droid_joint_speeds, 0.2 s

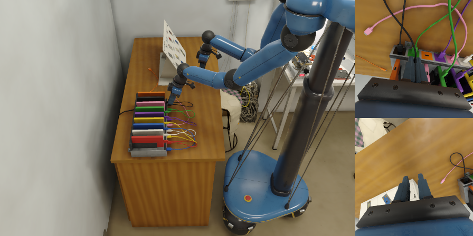R joints 12 3 105 0 -101 -4, 466 -294 905, 12 -2 -99, 12 99 0, 23. L joints -31 31 50 -15 -67 47, 607 -37 839, 33 7 -94, -21 98 0, 6. Torso joints 762. Base. Camera 291 1222 1915, 16 -71 -68, -98 -20 -1

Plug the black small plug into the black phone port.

[0.00, -0.01, 0.02, 0.00, 0.00, 0.00, 0.75, -0.03, -0.08, 0.19, 0.00, -0.11, 0.00, 1.00, 0.000, 0.000, 0.000, 0.00]
